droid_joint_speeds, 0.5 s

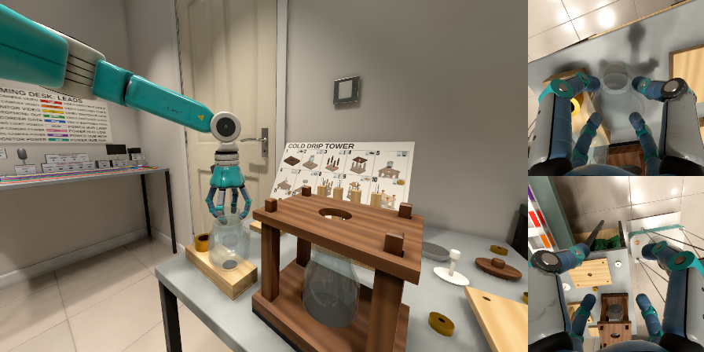R joints 99 94 -59 126 -56 103 116, 312 -320 328, 1 1 -100, -57 82 0, 78, tips 0 -46 123, 45 0 123, 0 46 123, -46 0 123. L joints 85 79 -93 105 -84 69 67, 452 372 82, 0 0 -100, 90 43 0, 52, tips 0 32 123, 32 0 122, 0 -33 123, -32 0 122. Torso joints 351. Base. Head 35 10. Camera 154 54 258, 81 57 -18, 57 -82 0

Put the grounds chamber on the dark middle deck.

[0.00, 0.00, 0.00, 0.00, 0.00, 0.00, 0.00, 0.38, 0.000, 0.000, 0.000, 0.000, 0.000, 0.000, 0.000, 0.000, 0.000, 0.000, 0.000, 0.000, 0.11, 0.07, 0.07, 0.02, 0.10, 0.15, -0.03, 0.72, 0.000, -0.019, -0.014, -0.021, 0.000, -0.023, 0.000, 0.022, -0.025, 0.022, 0.000, -0.022, 0.000, 0.000, 0.000, 0.000, 0.00, 0.00]
